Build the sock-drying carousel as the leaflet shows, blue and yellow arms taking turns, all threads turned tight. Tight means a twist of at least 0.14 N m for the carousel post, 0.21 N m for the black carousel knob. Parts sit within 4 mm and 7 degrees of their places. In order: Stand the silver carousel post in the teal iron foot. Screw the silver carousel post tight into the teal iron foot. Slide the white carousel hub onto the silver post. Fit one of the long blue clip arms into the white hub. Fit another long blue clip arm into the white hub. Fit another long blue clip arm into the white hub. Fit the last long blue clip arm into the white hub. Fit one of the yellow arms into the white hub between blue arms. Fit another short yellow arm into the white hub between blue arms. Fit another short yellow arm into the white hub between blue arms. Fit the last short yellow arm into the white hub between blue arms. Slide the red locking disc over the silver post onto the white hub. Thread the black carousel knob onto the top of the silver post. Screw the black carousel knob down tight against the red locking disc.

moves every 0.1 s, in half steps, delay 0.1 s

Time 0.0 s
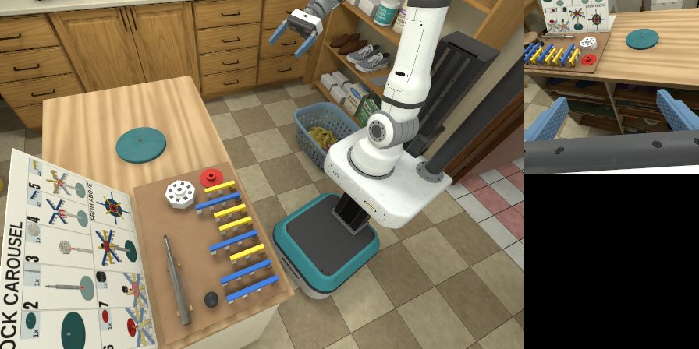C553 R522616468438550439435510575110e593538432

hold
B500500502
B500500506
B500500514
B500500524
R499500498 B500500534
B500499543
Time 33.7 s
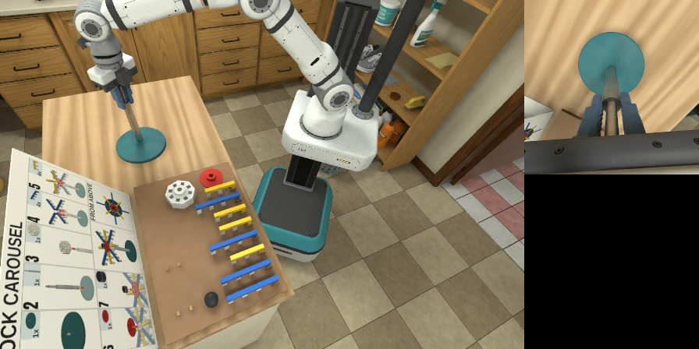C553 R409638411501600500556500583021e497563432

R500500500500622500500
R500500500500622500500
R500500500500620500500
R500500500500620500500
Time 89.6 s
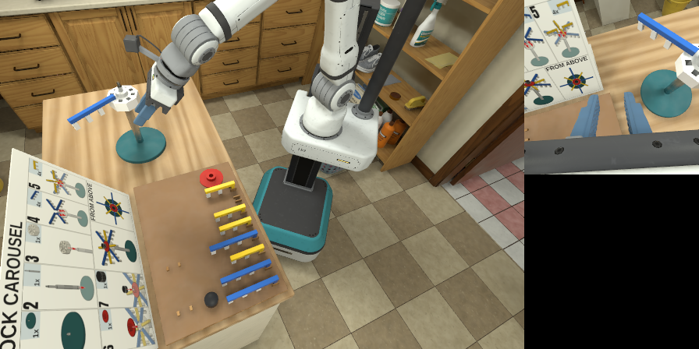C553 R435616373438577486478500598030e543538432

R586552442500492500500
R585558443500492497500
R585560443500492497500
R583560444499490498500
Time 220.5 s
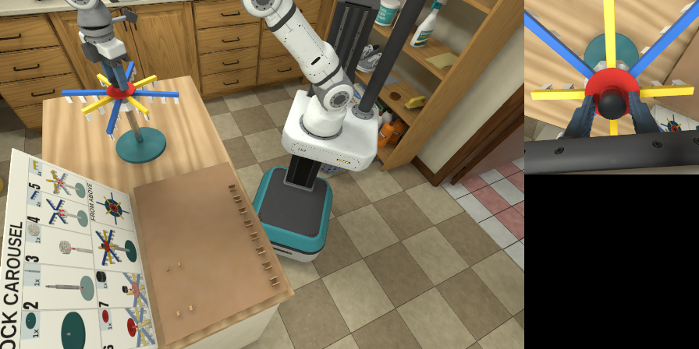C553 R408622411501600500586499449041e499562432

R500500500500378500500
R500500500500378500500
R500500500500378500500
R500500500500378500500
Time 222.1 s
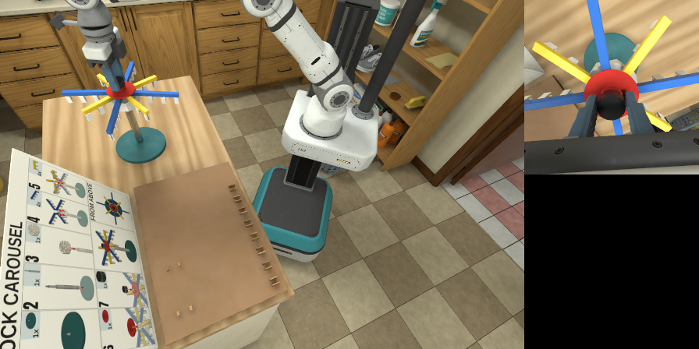C553 R408622411501600500499500600032e499562432

hold
R501500502500524500500
R501500502500570500500
R501500502500606500500
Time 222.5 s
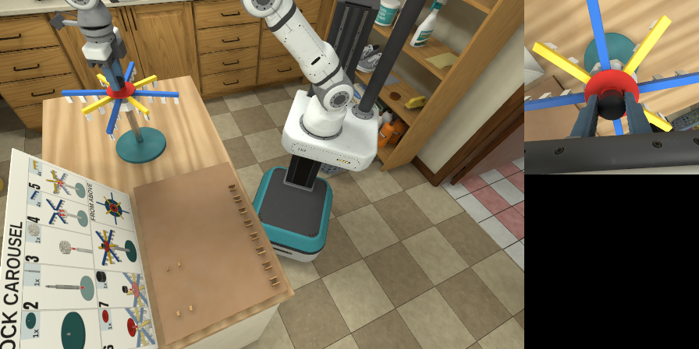C553 R408622411500600500504500600031e499562432

R500500500500620500500
R500500500500620500500
R500500500500622500500
R500500500500622500500
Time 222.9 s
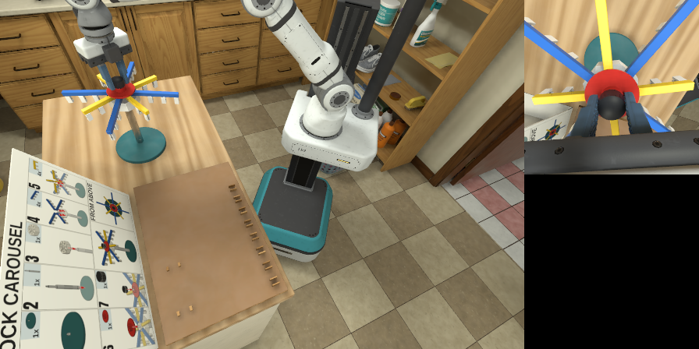C553 R408622412500600500572500570031e499562432

R500500500500622500500
R500500500500622500500
R500500500500622500500
R500500500500622500500
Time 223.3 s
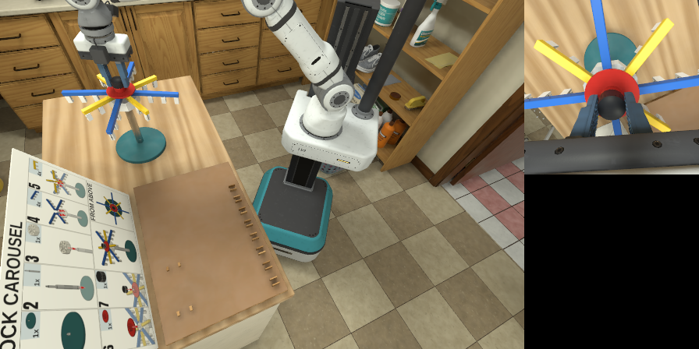C553 R408622412500600500600500493031e499562432

R500500500500622500500
R500500500500622500500
R500500500500622500500
R500500500500620500500
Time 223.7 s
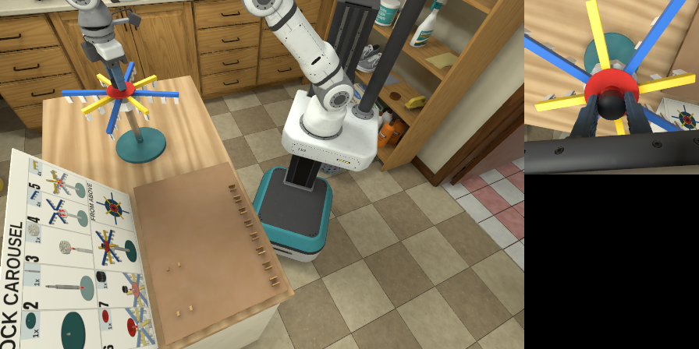C553 R408622412500600500562500421031e499561432

R498500501500620500500
R498500501500622500500
R498500501500622500500
R498500501500622500500
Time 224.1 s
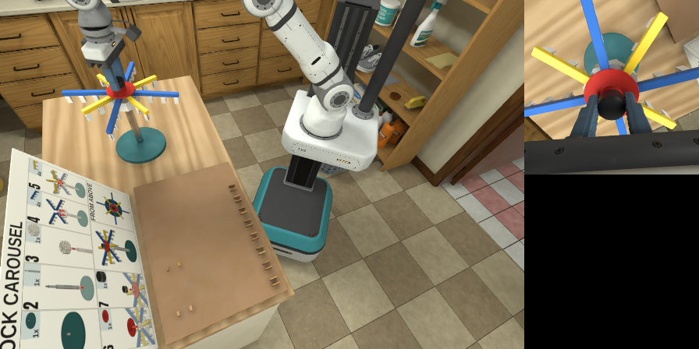C553 R408622411500600500483500401031e499562432

R498500501500622500500
R498500501500622500500
R498500501500622500500
R500500503500622500500
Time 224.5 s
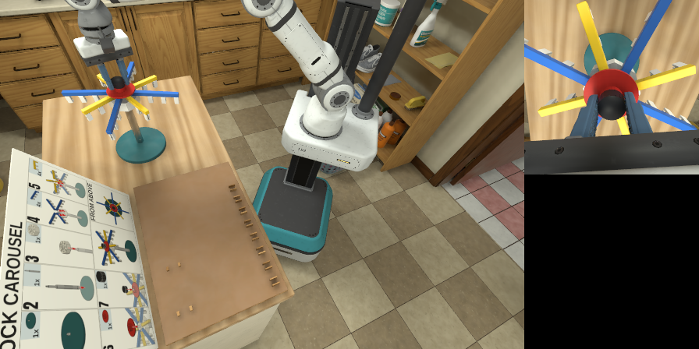C553 R408622411500600500416500446031e499562432

R500500503500622500500
R500500503500622500500
R500500503500622500500
R501500502500622500500
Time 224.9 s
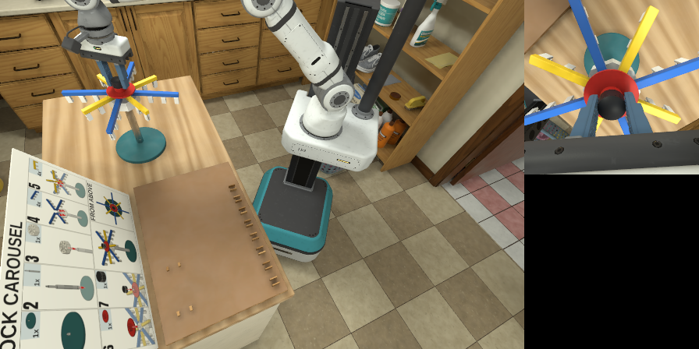C553 R408622411500600500404500527031e499562432

R501500502500622500500
R501500502500596500500
R501500502500552500500
hold
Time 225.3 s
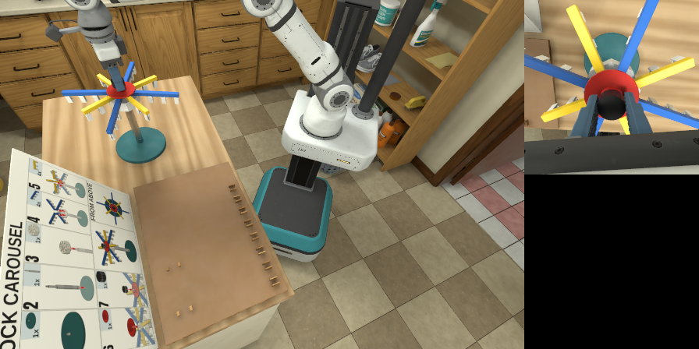C553 R408622411500600500451500587031e499562432

hold
hold
R501500502500500500511
hold
hold
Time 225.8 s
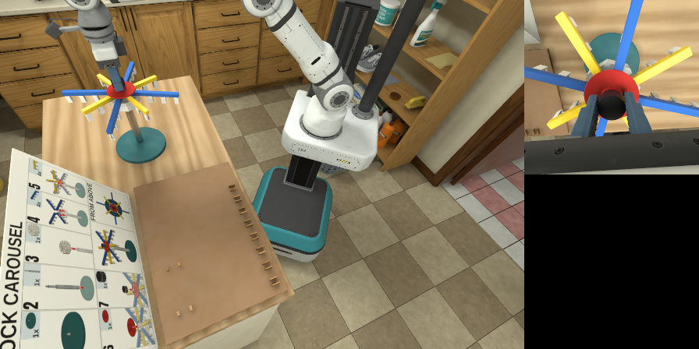C553 R408622411500600500458500591031e499562432

hold
R499500498500476500500
R499500498500434500500
R500500500500400500500
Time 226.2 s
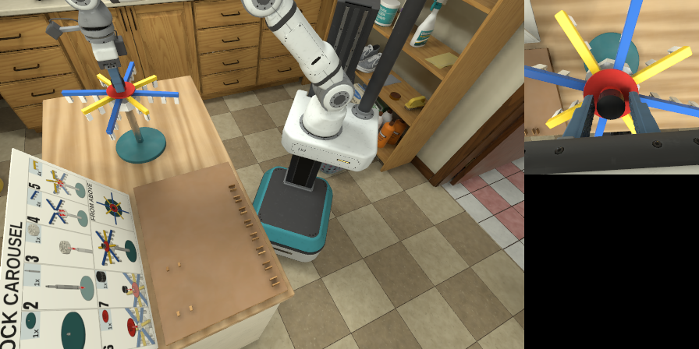C553 R408622412500600500453500588042e499562432

R500498500500388500500
R500498500500388500500
R500500500500388500500
R500502500500386500500
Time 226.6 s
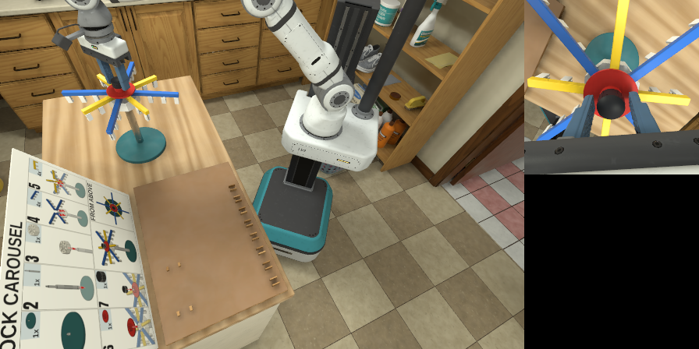C553 R408622412500600500407500536042e499562432

R500500500500386500500
R500498500500386500500
R500498500500388500500
R501500502500388500500
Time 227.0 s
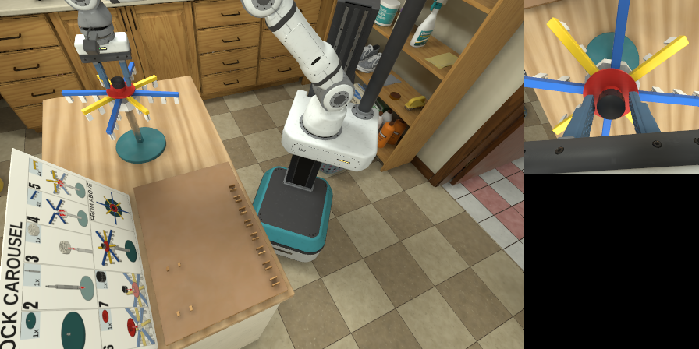C553 R408622412500600500408500460042e499562432

R501500502500388500500
R500500500500386500500
R500498500500386500500
R500500500500386500500
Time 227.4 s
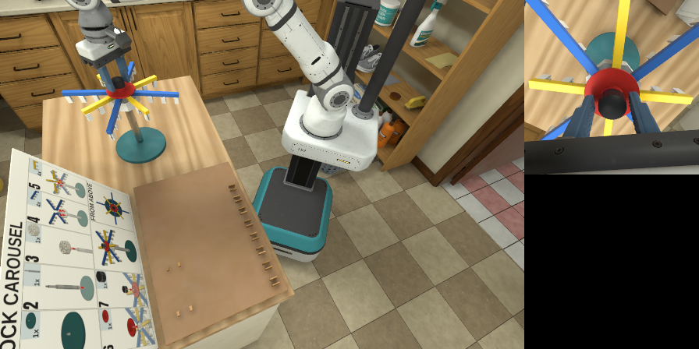C553 R408622412500600500463500407042e499561432

R500500500500388500500
R500500500500410500500
R500500500500452500500
hold
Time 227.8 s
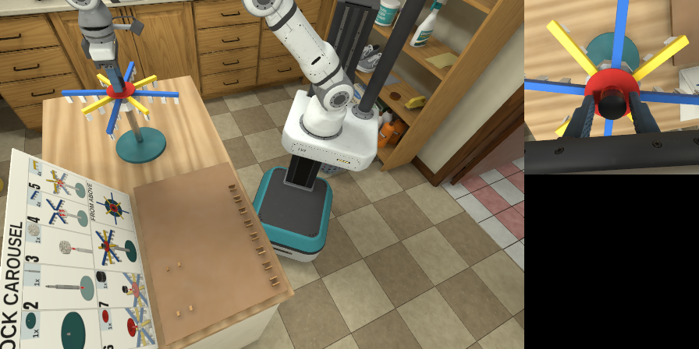C553 R408622412500600500534500406042e499562432

hold
R500498500500500500460
R500498500500500500460
R500500500500500500460
R500500500500500500461
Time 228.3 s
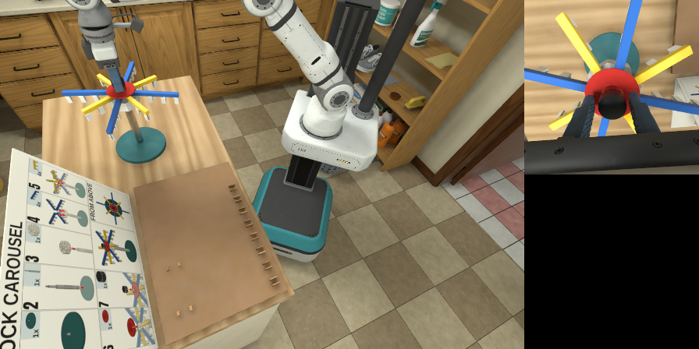C553 R408622412500600500541500409039e499561432

hold
hold
R500500500500524500500
R500502500500564500500
